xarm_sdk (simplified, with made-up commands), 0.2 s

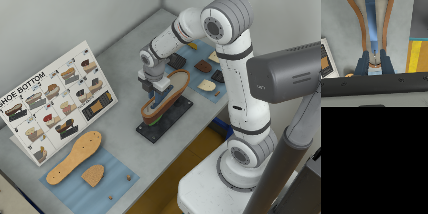R 459 27 199, -1 0 -100, -99 -13 1, 21. Base. Camera -173 576 1272, 44 -40 -80, -67 -74 1
arm.set_servo_cartesian([459.4, 27.2, 199.3, 179.6, -0.2, -82.3])
arm.set_gripper_position(166)
base.move(0.0, 0.0, 0.0)

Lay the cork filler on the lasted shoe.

arm.set_servo_cartesian([458.4, 57.1, 212.0, 179.6, -0.2, -82.3])
arm.set_gripper_position(448)
